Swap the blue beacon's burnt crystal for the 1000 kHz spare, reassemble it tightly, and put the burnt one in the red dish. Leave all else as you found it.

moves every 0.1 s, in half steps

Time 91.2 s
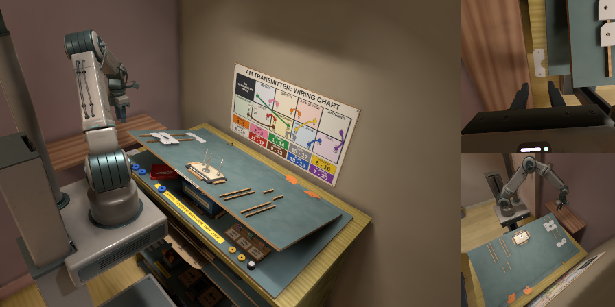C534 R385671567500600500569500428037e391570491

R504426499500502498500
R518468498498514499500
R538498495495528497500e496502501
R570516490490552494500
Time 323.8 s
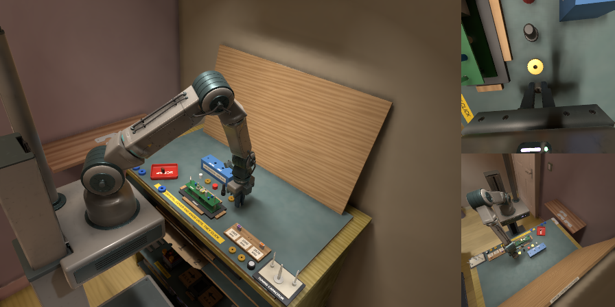C534 R520717480500600500572500569012e491582447

R500474500
R496444499
R482414494
R460404487
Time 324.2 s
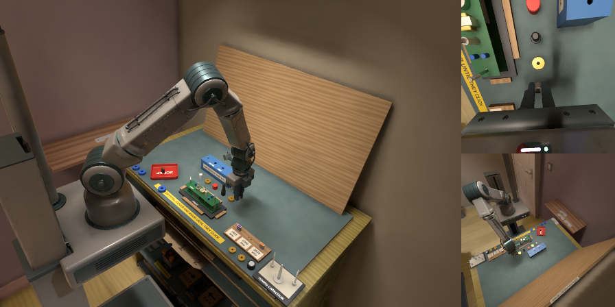C534 R518705479501600500572500569012e486575443

R430412475
R406432467
R401464466
R417490470
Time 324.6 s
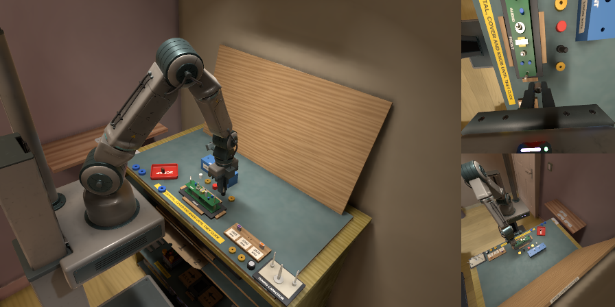C534 R500693473501600500572499569012e470560438

R448508481
R477514491
R495512497
hold
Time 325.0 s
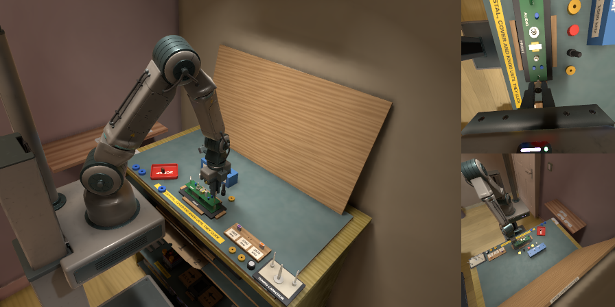C534 R496695471500600500572500569012e468559439

hold
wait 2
R499502502
R499504502
R499508502
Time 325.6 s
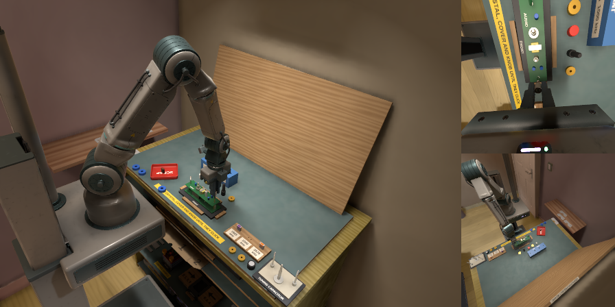C534 R495696472500600500572500569012e469559439

R500510500
R500512500
R500512500
R500512500
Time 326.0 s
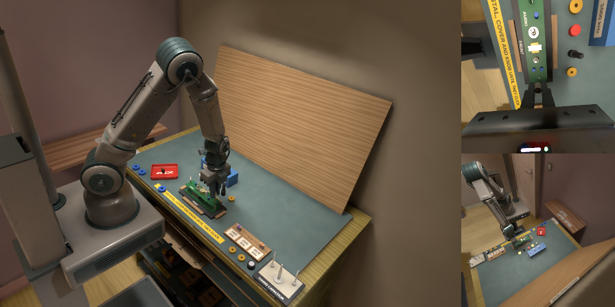C534 R495698472500600500572500569012e470560441

R500510500
R500510500
R500512500
R500512500
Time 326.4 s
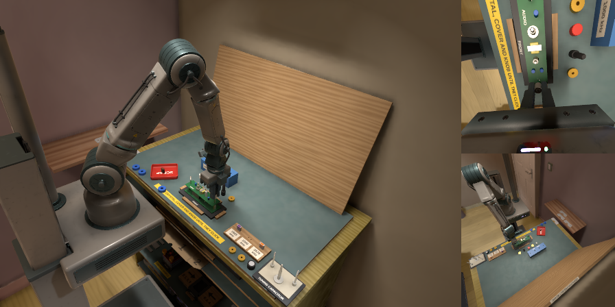C534 R495700472500600500572500569012e472561442

R500512500
R500510500
R500510500
R500510500
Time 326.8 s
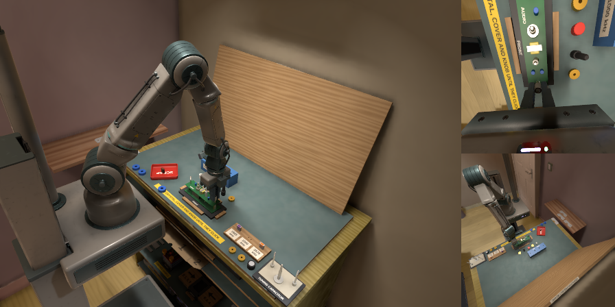C534 R495702472500600500572500570012e473563443

R500512500
R500512500
R500512500
R500510500
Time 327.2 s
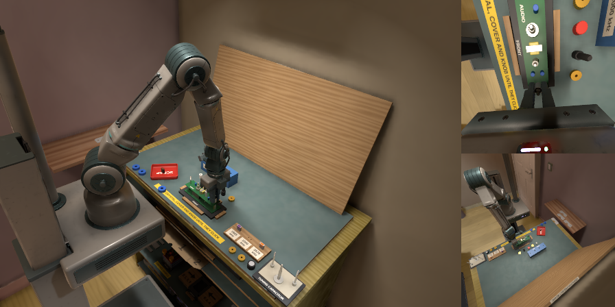C534 R495705472500600500572500569012e474564445

R500508500
hold
hold
R500500500500500500514
